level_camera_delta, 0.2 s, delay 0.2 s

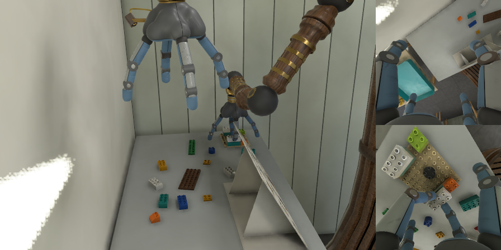R 191 716 1646, -1 100 0, 7 0 -100, 25, tips 0 -21 178, 116 0 177, 0 23 178, -116 0 177. L -33 218 782, 0 100 0, -29 0 96, 195, tips 0 110 179, 110 0 179, 0 -110 179, -110 0 179. Camera 769, -2 37 93, 100 5 0

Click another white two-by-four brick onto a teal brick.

R500500502500500500486t500519489i500500500m499473484r500500500 L499500501
